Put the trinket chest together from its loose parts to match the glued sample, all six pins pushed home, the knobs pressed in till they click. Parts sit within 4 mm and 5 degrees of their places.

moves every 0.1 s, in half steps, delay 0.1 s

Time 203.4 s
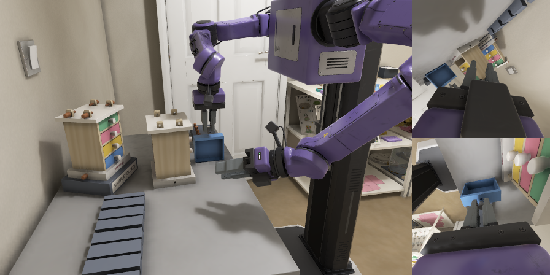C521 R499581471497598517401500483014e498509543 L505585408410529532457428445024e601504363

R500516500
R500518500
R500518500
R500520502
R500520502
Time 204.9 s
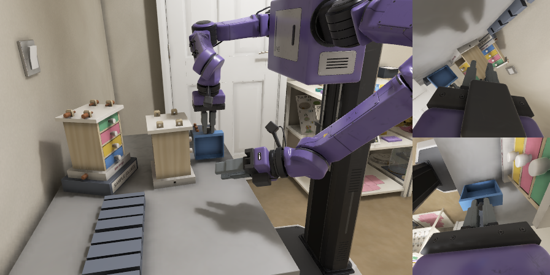C521 R499580471497599517401500483014e498509543 L505585408410529532457428445024e601504363

hold
hold
hold
hold
R522486500496516497500
R543474497491530492500e499518518
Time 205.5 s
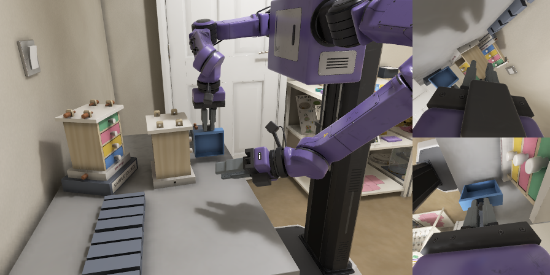C521 R499579470497599517401500483014e498508543 L505585408410529532457428445024e601504363

R560464492488542490500
R563460488486546486500
R562458484487548484500
R557456477485548483500
R550456470485546481500
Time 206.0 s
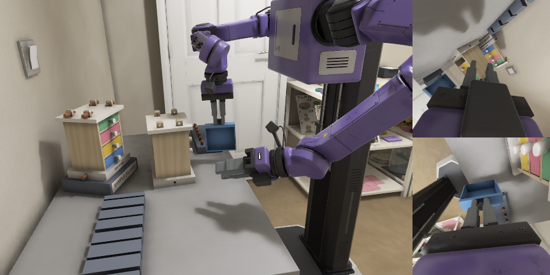C521 R511572468509599508401508512014e498513548 L505585408410529532457428445024e600504363

R547456463483544481500
R540458456481544481500
R535462449479544480500
R528472440476542484500
R521484435472540487500
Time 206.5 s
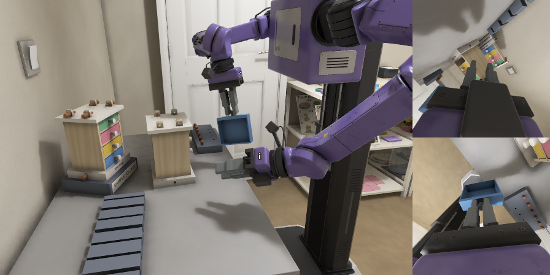C521 R519564460521597490411523540014e499520548 L505585408410529532457428445024e600504363

R517502434468538497500
R513518437464536506500
R509534449465532516500e526568513
R505544458465528525500e527566519
R503552472468524531500
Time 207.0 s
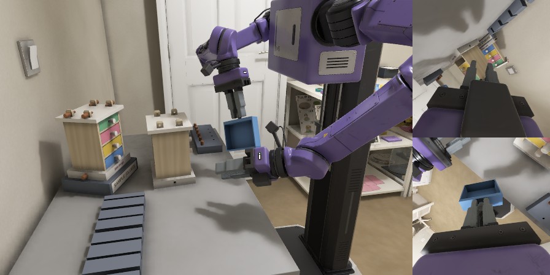C521 R522566448515592465423533555014e504533549 L505585408410529532457429445024e601504363

R503552480470524535500
R500552490473524540500
R499550496475522540500
R498548500477522541500
R495546503479524541500
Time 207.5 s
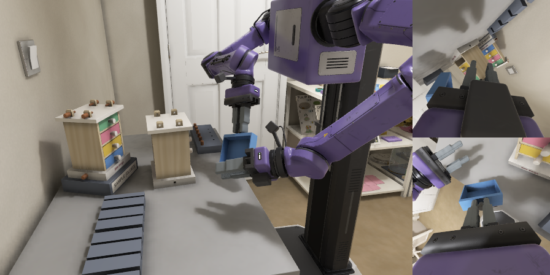C521 R522576444484584447425525562014e508541554 L505585408410529532457428445024e601504363

R493544507481526541500e525534506
R490542509481526541500
R490540512483526542500
R487536514485528542500
R485534516485530540500
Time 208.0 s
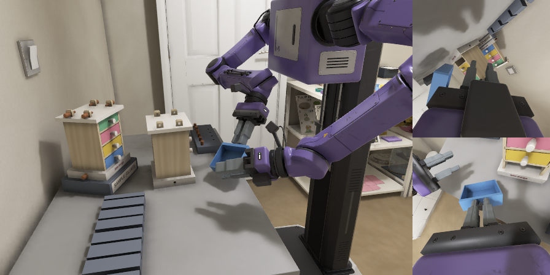C521 R520585446453567443432513572014e513548554 L505585408410529532457428445024e600504363

R481532517485532540500
R481530519487532538500
R478528521487534538500
R478526521490534537500
R476524522490536537500
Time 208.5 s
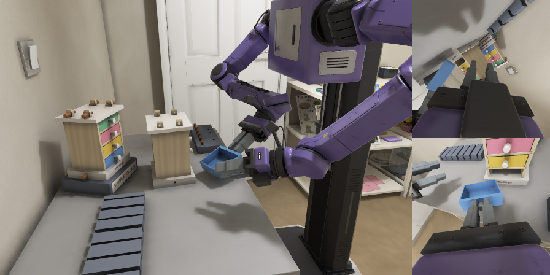C521 R517592450426546452447504585014e518552548 L505585408410529532457428445024e600504363

R474522524490538535500
R472522524490538533500
R466518523491538531500e541524462
R462516520491534527500e536520468
R467510513495524517500
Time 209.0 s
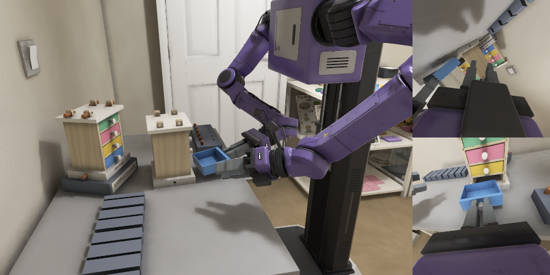C521 R511596454407523471470500596014e526557540 L505585408410529532457428445024e600504363

R477506506
hold
hold
hold
hold
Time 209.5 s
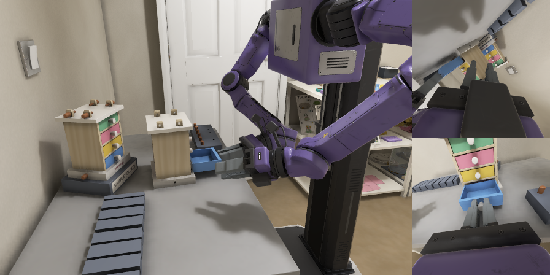C521 R507598455404518478478500598014e527557538 L505585408410529532457428445024e600504363

hold
R496500499
R490500498
R482500497
R472498495
R455500490
R435500487
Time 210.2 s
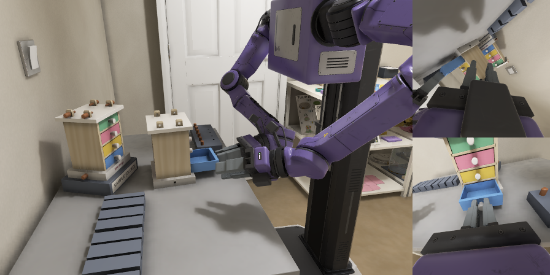C521 R504598454404518478478500598014e526556538 L505585408410529532457428445024e600504363

R422500483
R416500482
R424500483
R434498485e490492496
R453498488
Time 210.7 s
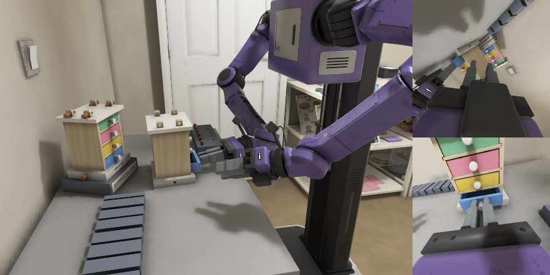C521 R489598451404518478478500598014e522553537 L505585408410529532457429445024e600504363

R471498493
R486500498
hold
hold
hold
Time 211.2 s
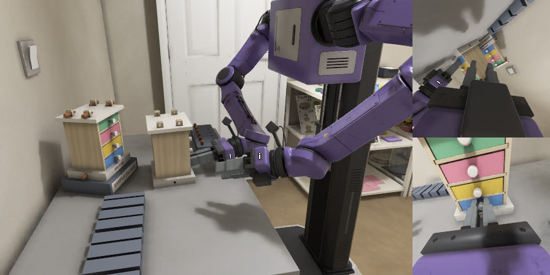C521 R484598450404518478478500598014e522553537 L505585408410529532457428445024e601504363

hold
R500500500500500500510
hold
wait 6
R525496506500500498500
R549492512505498495500
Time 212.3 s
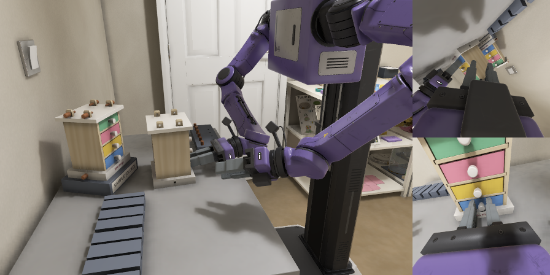C521 R484598450404518478478500598024e522553537 L505585408410529532457428445024e601504363

R558492518513494484500
R549494522520490475506
R532494528526488466500
R520494536529486462500
R511490544531486463500
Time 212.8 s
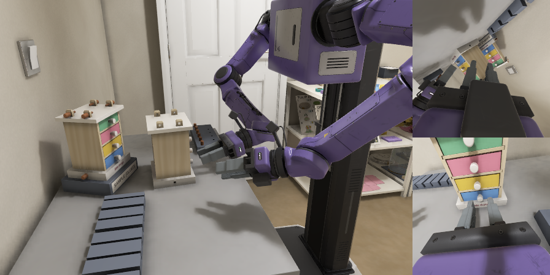C521 R493596454409534476472493596030e518551544 L505585408410529532457428445024e601504363

R503486555531486463500e468476572
R495482564531484463500
R490480571531484463500
R485478579531484463500
R482476584533486463500
